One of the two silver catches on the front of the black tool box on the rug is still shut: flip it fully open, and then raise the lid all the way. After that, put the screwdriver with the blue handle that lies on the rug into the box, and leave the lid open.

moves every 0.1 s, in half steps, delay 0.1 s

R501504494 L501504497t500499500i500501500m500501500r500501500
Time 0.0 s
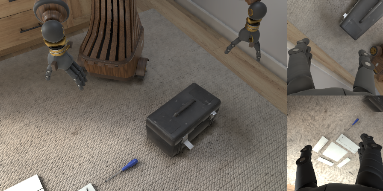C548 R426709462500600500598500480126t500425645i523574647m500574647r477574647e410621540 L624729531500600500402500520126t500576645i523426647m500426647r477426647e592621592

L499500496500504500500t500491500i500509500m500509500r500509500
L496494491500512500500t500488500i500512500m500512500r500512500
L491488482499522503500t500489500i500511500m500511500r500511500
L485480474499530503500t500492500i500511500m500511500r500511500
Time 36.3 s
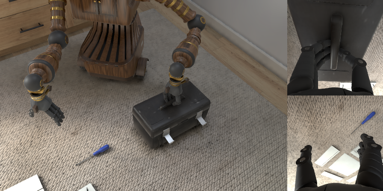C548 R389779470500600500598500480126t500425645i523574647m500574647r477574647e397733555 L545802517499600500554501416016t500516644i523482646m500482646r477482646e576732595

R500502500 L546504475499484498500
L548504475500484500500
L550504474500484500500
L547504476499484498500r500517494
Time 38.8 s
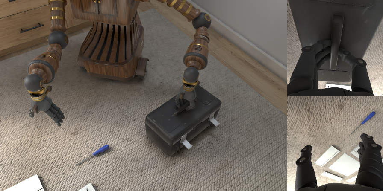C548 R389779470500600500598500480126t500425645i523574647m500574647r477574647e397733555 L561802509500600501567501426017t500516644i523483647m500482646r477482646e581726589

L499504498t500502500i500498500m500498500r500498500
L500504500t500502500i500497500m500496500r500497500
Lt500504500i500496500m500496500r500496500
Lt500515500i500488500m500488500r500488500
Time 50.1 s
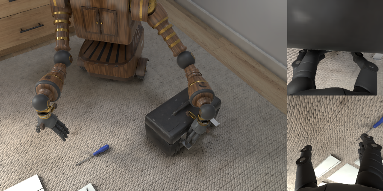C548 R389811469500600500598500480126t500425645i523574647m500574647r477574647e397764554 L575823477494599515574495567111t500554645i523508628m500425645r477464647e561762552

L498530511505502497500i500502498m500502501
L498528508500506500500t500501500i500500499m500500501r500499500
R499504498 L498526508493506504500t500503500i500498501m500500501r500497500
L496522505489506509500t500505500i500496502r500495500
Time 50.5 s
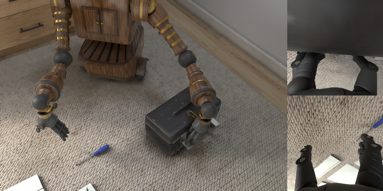C548 R389811470500600500598500480126t500425645i523574647m500574647r477574647e397764555 L576824478490599510574501567116t500554645i523509626m500421644r477464647e563762555

R499502498 L498516504488506510500t500506500i500488507m500503502r500491500
R499502498 L500508500488510510500t500501500i500470515m500505503r500486500
L511492491489516509500t500497500i500454518m500506503
R503502501 L519474485492518510500i500438510m500506502
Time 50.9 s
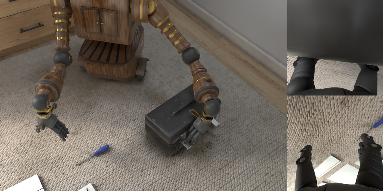C548 R389811469500600500598500480126t500425645i523574647m500574647r477574647e396764555 L576826478481598501577514562117t500558645i523491638m500423645r477452647e568761561

L525454483498516508500i500460504m500502501
L527446487498518511500t500498500i500482500
L527450497488522525500i500500501m500501500
L524458508477526537500i500504501m500503500
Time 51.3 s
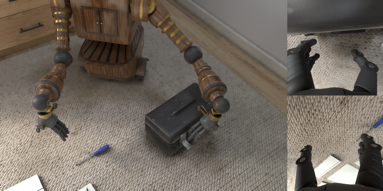C548 R389811470500600500598500480126t500425645i523574647m500574647r477574647e397764555 L581815475472596500583525549110t500554645i523444646m500426647r477448647e570755556

L520466516470528541500m500505500
L513476523470530541500m500506500
L502488532469530540500m500506500
L493500540470530539500m500506499
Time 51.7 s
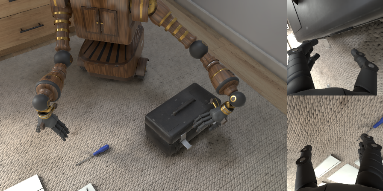C548 R389811470500600500598500480126t500425645i523574647m500574647r477574647e397764555 L583808479442581490578558521103t500554645i523448647m500433647r477448647e577748559

L488508544473528535500m500506499
L484516542475524528500m500506500
L484518537483518518500m500506500
L484512530491512511500m500507500
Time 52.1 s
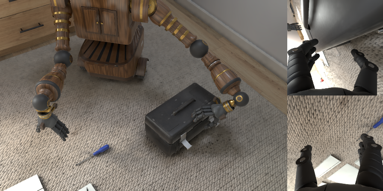C548 R389811470500600500598500480126t500425645i523574647m500574647r477574647e397764555 L580809489423563488563577494096t500554645i523448647m500441647r477448647e578749562

L485504522m500506500
L488494515
L491484511
L492478510501506497500
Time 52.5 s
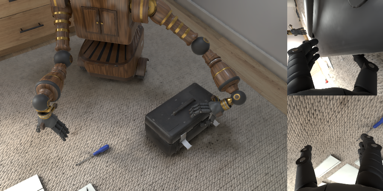C548 R389811470500600500598500480126t500425645i523574647m500574647r477574647e397764555 L576808493420560490561579489090t500554645i523448647m500447647r477448647e580750569

L493480512501516490500
L494480516502524484500t500497500
L493472522504528481500t500496501
L490460525505532475500t500495501
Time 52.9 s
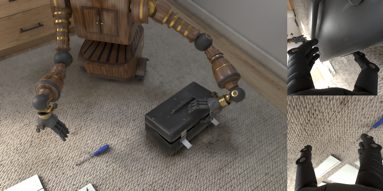C548 R389811470500600500598500480126t500425645i523574647m500574647r477574647e397764555 L575803497425567500565573481093t500558644i523448647m500447647r477448647e584746572

L488454529506538470500t500494501
L487456530510536467500t500493501
L488462529511530469500
L488470525507524474500t500494500
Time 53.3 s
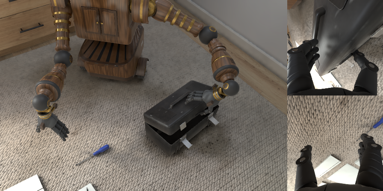C548 R389811470500600500598500480126t500425645i523574647m500574647r477574647e397764555 L573793503446581522573558465090t500555645i523448647m500447647r477448647e589736574

L491482515505516482500
L495490511505510489500
L498498504502504496500
hold
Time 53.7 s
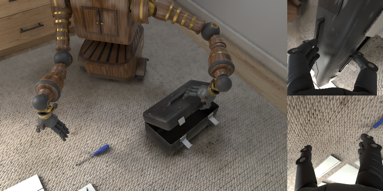C548 R389811470500600500598500480126t500425645i523574647m500574647r477574647e397764555 L571790507459586530576550458088t500552645i523448647m500447647r477448647e591731575

hold
Lt500498500
R499500498 Lt500499500
R499496498
R500492500e501486497 Le500488500
R500488500e499480498 Lt500499500
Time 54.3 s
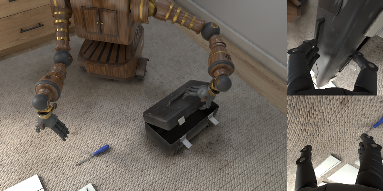C548 R389810469500600500598500480126t500425645i523574647m500574647r477574647e397764555 L571790507459586530576550458088t500553645i523448647m500447647r477448647e591731575

R500486500e501478497 Le497488499
R500484500e501478497 Le497490499
R500480500e501476497 Le496488498
R500476500e501472497 L502504499e494488499
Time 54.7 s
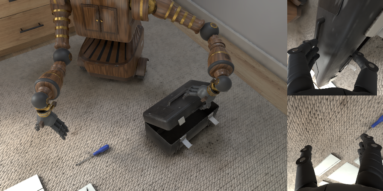C548 R389807470500600500598500480126t500425645i523574647m500574647r477574647e397760555 L571790507459586530576551459089t500553645i523448647m500447647r477448647e590731574

R500474500e501468497 Lt500499501e494486499
R500470500e501464497 Le493484500
R500468500e501462497 Le492484498
R500466500e501460497 Le492482498
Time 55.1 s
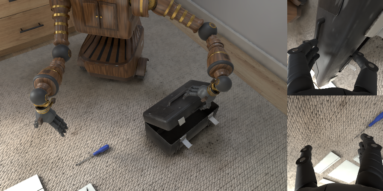C548 R389800470500600500598500480126t500425645i523574647m500574647r477574647e397754555 L571790507459586530576551459090t500554645i523448647m500447647r477448647e587730574

R500466500e501460497 Lt500498500e490482499
R500462500e501458497 Le489480498
R500460500e499456496 Le489480498
R501460497e499456496 Le488478496
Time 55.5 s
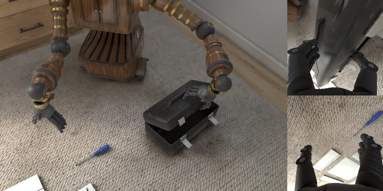C548 R389791470500600500598500480126t500425645i523574647m500574647r477574647e397745555 L571790507459586530576551459090t500555645i523448647m500447647r477448647e583728573

R501460497e499456496 Lt500497500e489478498
R500458500e501458497 Le488478496
R500456500e501458497 Le488476496
R500458500e501456497 Le488476496
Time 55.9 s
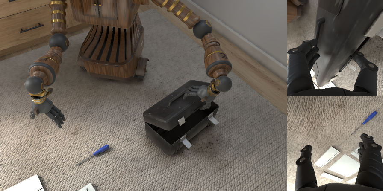C548 R389782469500600500598500480126t500425645i523574647m500574647r477574647e397736555 L571790507459586530576551459090t500554645i523448647m500447647r477448647e579726572

R500460500e501456497 Le488474496
R500462500e501456497 Le487474494
R500462500e501456497 Le487474494
R500462500e501456497 Le487472494
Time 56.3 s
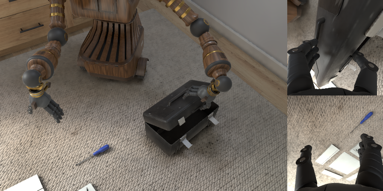C548 R389772470500600500598500480126t500425645i523574647m500574647r477574647e397727554 L571790507459586530576551459089t500554645i523448647m500447647r477448647e575722570

R500462500e501456497 Le486472493
R500462500e499456496 Le486472493
R499464498e498456497 Le487470492
R499466498e499458498 Le486470490
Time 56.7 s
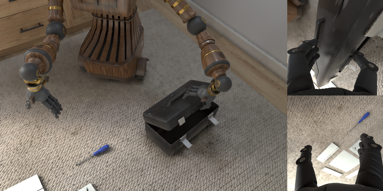C548 R389763470500600500598500480126t500425645i523574647m500574647r477574647e397718555 L571790507459586530576551459089t500554645i523448647m500447647r477448647e570716567

R500468500e499458498 L499502498e486470490
R500472500e499460498 Le485468488
R500474500e499462498 Lt500497500e488470489
R500476500e499470498 Le492474491
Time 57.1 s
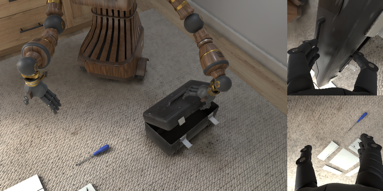C548 R389755469500600500598500480126t500425645i523574647m500574647r477574647e397709555 L571790507459586530576551459089t500554645i523448647m500447647r477448647e565710564

R500480500e501474497 Le494478494
R500482500e501478497 L502502499e498482497
R500484500e501482497 Le499484498
R500488500e501484497
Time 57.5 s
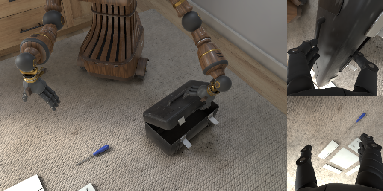C548 R389750470500600500598500480126t500425645i523574647m500574647r477574647e397704555 L571789507459586530576551459089t500554645i523448647m500447647r477448647e562706560

R500492500e501488497
R500496500e501492497
hold
hold
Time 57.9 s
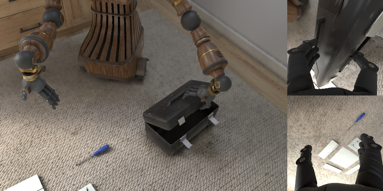C548 R389748470500600500598500480126t500425645i523574647m500574647r477574647e397702555 L571790507459586530576551459089t500554645i523448647m500447647r477448647e560704559

Lt500498500
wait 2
L499496503496498493500
L492488510491496489500
L484482515486496486500
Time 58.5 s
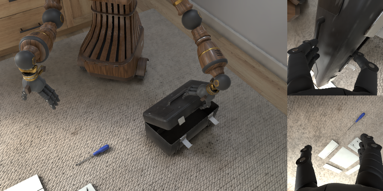C548 R389748470500600500598500480126t500425645i523574647m500574647r477574647e397702555 L571789508462588528578547458089t500554645i523448647m500447647r477448647e562704562

L480478518485494484500
L478476522483494485500
L473476525479494483500
L467474529477492479500
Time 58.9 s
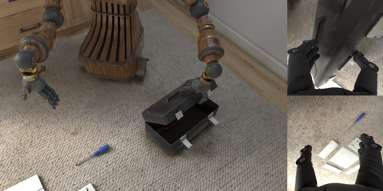C548 R389748470500600500598500480126t500425645i523574647m500574647r477574647e397702555 L567784512473595515584531456089t500554645i523448647m500447647r477448647e573702581

L464474533477490479500
L460476538476490478500
L455478544472492475500t500498501
L450480547470494477500
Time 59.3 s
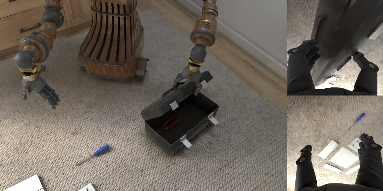C548 R389748470500600500598500480126t500425645i523574647m500574647r477574647e397702555 L559778519491599495591506459089t500553645i523448647m500447647r477448647e586688595

L446486550472496475500
L448492549474496474500
L455496541477496477500t500499500
L464502536481498479500
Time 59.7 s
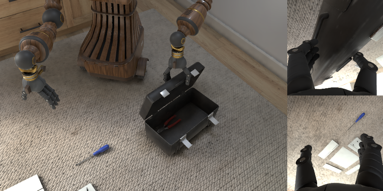C548 R389748470500600500598500480126t500425645i523574647m500574647r477574647e397702555 L548774530510596474591480463088t500553645i523448647m500447647r477447647e588683607

L467504534481498479500r500501500
L469506533482496480500t500501500
L469510533483496482500r500502500
L471510529485498484500
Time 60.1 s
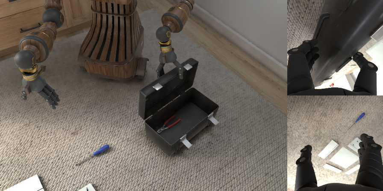C548 R389748470500600500598500480126t500425645i523574647m500574647r477574647e397702555 L541774538525589462587462468088t500553645i523448647m500447647r477446647e571699629

L476510525486498486500r500503500
L479512523486498486500
L481512522488498486500
L483512518490498488500
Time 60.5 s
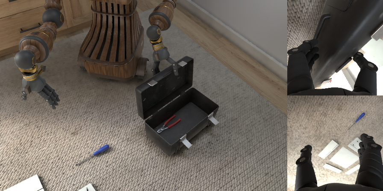C548 R389748470500600500598500480126t500425645i523574647m500574647r477574647e397702555 L536776544535581453583450474088t500553645i523448647m500447647r477446646e547707647

L485512517489498491500r500504500
L489510512493498493500
hold
L500502500r500505501
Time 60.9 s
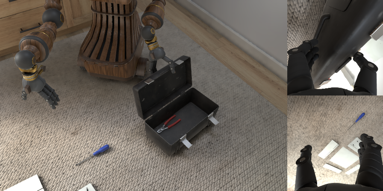C548 R389748470500600500598500480126t500425645i523574647m500574647r477574647e397702555 L533777547541576449579443478088t500553645i523448647m500447647r477446646e531708655

L500502500r500505501
hold
L500494500r500506501
L499478503
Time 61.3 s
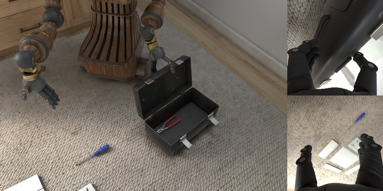C548 R389748470500600500598500480126t500425645i523574647m500574647r477574647e397702555 L533777547541576449579443478088t500553645i523448647m500447647r477446646e530708655

L495464503499500503500
L491456504502502503500
L489466498510506508500r500505500
L485486484519512518500
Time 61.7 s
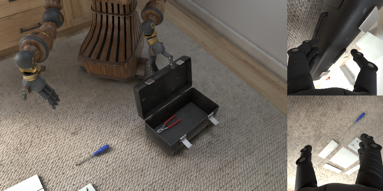C548 R389748470500600500598500480126t500425645i523574647m500574647r477574647e397702555 L532769548538578450580445476088t500553645i523448647m500447647r477449647e532706657

L478500474528518527500
L475506469533520531500r500503500
L471508464533522531500r500502500
L467510462534522533500r500498500
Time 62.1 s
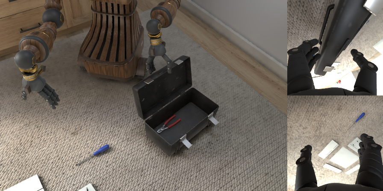C548 R389748470500600500598500480126t500425645i523574647m500574647r477574647e397702555 L526768542515592464584469455089t500553645i523448647m500447647r477452647e554706641

L462508458535522535500r500496500
L455508446538524535500
L447508434535524535500
L436506425531520532500
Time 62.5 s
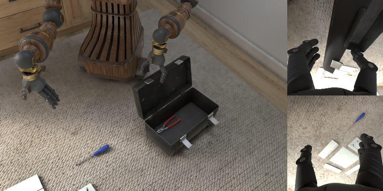C548 R389748470500600500598500480126t500425645i523574647m500574647r477574647e397702555 L516770532486599490578504437089t500554645i523448647m500447647r477449647e565709617

L427504419526516528500
L421506416520514523500
L415508415513510516500
L413510416507506507500
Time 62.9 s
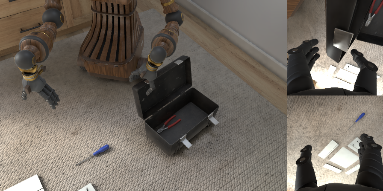C548 R389748470500600500598500480126t500425645i523574647m500574647r477574647e397702555 L499771514467594510566531431089t500554645i523448647m500447647r477448647e545724593

L413514419502502503500
L411518422498500497500
L409522424493500493500
L410526425488500486500
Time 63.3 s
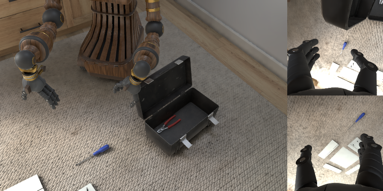C548 R389748470500600500598500480126t500425645i523574647m500574647r477574647e397702555 L479774496466593513564533431089t500554645i523448647m500447647r477448647e518728575

L411532427487500480500
L412534429486504476500
L419534431484510472500
L435528438487516473500
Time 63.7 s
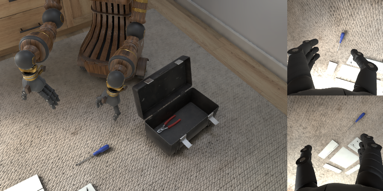C548 R389748470500600500598500480126t500425645i523574647m500574647r477574647e397702555 L460781480481598505566516426089t500554645i523448647m500447647r477448647e494723562

L452522445491518472500
L469514460493514478500
L481508474496510486500
hold
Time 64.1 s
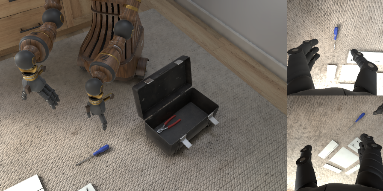C548 R389748470500600500598500480126t500425645i523574647m500574647r477574647e397702555 L450785470499600500558501418089t500554645i523448647m500447647r477448647e480712549

L499502496
hold
hold
hold
hold
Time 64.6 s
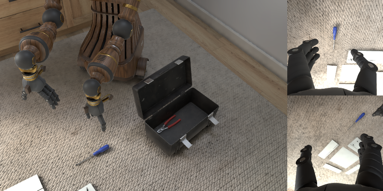C548 R389748470500600500598500480126t500425645i523574647m500574647r477574647e397702555 L450785469501600500557499418089t500554645i523448647m500447647r477448647e479710547

L499504498
hold
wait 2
R500504500 L502506499
R500512500e501506497 L502514499e498510501
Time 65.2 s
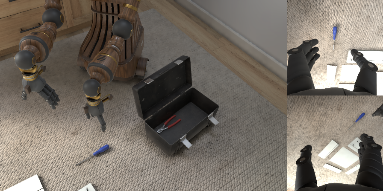C548 R389748470500600500598500480126t500425645i523574647m500574647r477574647e397702555 L450785469501600500557499418089t500554645i523448647m500447647r477448647e479710547

R500524500e501518497 L499524498e498522501
R500534500e501530497 L499534498e497534502
R500542500e501536497 L499542498e498540501
R500550500e499538498 L500550500e498540501
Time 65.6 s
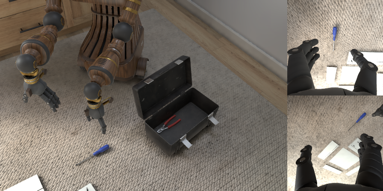C548 R389754470500600500598500480126t500425645i523574647m500574647r477574647e397706555 L450791468501600500557499418089t500554645i523448647m500447647r477448647e479714547

R499548498e499536498 L500550500e500538500
R499542498e501534497 L499544498e498538501
R500536500e501536497 L499538498e498540504
R500538500e501536497 L499538498e498540504
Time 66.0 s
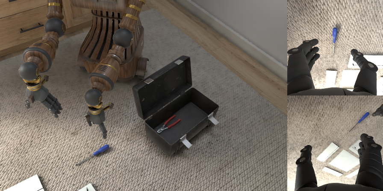C548 R389764470500600500598500480126t500425645i523574647m500574647r477574647e396715555 L450801469501600500557500418089t500554645i523448647m500447647r477448647e479722546

R502538499e501536497 L499538498e498540504
R502540499e501536497 L499540498e499540503
R500538500e501536497 L500540500e499540503
R500538500e501536497 L499538498e499540503
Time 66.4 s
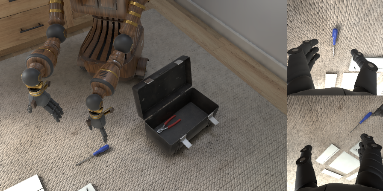C548 R389772470500600500598500480126t500425645i523574647m500574647r477574647e396723555 L450809469501600500557500418089t500554645i523448647m500447647r477448647e479731546

R500540500e501536497 L499540498e499540503
R500542500e501536497 L499544498e498540501
R500542500e501536497 L500544500e498540501
R500538500e501536497 L501538497e499540503
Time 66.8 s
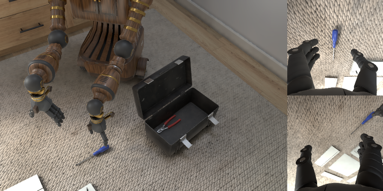C548 R389781470500600500598500480126t500425645i523574647m500574647r477574647e396732555 L450818469501600500557500418089t500554645i523448647m500447647r477448647e479739546

R500538500e501536497 L501538497e499540503
R500540500e501536497 L499540498e499540503
R500540500e501536497 L500540500e498540504
R499538498e499534496 L500538500e498540504
